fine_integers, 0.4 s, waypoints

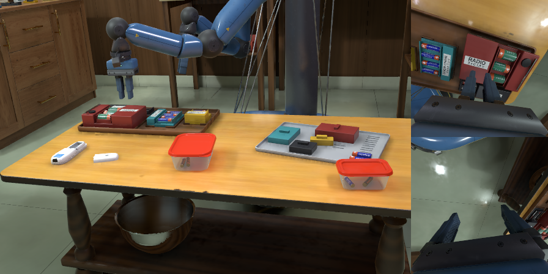R 388 -79 103, 25 11 -96, 11 98 14, 94. L 645 231 108, 1 0 -100, 90 -43 1, 20. Base. Camera 712 1750 505, -20 -91 -36, -97 24 -6
38751,-7927,10264,1848,28880,1861,9400,64516,23115,10793,26497,16807,65,2050,0,0,0

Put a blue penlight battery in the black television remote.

38776,-7896,10236,1849,28882,1851,9400,53959,34265,9692,23850,19505,1991,2050,25,4,-4
